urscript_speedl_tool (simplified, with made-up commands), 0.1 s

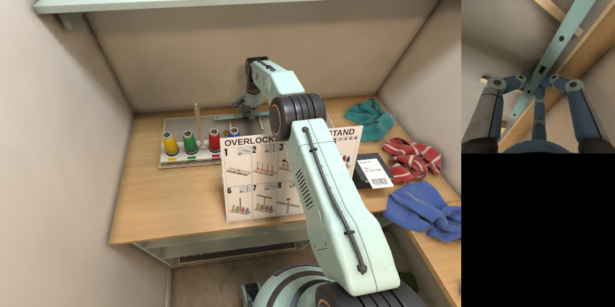R 88 666 707, -2 99 13, -10 -13 99, 13, tips 0 -21 147, 9 8 144, -7 8 144. Base. Camera 707, 0 81 58, 100 0 0

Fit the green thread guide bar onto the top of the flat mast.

speedl(in_tool([0.060, -0.014, -0.131, 0.00, 0.00, 0.00]), a=5)
rq_move(255)
set_thumb([0.000, 0.000, 0.000])
set_index([0.000, 0.000, 0.000])
set_middle([0.000, 0.000, 0.000])
set_base([0.000, 0.000, 0.00])
